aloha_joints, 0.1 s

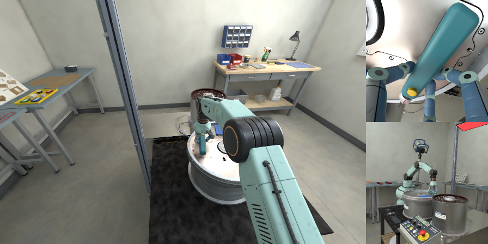R joints -1 44 58 -2 63 -74, 654 9 184, 11 -3 -99, 23 97 0, 27, tips 0 -30 146, 10 14 141, -10 14 141. Torso joints 233. Base. Head -8 36. Camera 62 198 747, 81 -12 -58, -14 -99 0
[-0.026, 0.760, 1.004, -0.041, 1.095, -1.299, 0.19, 0.000, -0.030, 0.146, 0.010, 0.014, 0.141, -0.010, 0.014, 0.141, 0.233, 0.000, 0.000, 0.000, -0.142, 0.621]

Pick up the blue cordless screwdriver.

[-0.026, 0.758, 1.004, -0.040, 1.097, -1.299, 0.06, 0.000, 0.006, 0.126, -0.005, -0.007, 0.128, 0.005, -0.007, 0.128, 0.233, 0.000, 0.000, 0.000, -0.142, 0.621]
